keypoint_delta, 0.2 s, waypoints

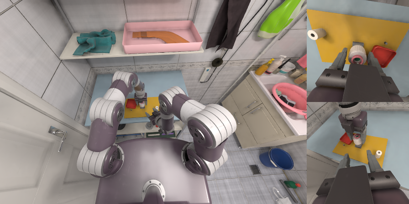R -21 751 377, -46 52 72, 84 0 54, 54. L -98 825 498, 0 100 0, -100 0 -1, 64. Base. Camera 1715, 0 85 53, 100 0 0

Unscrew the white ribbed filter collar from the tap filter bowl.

L499500501501500498501500499 B500500500
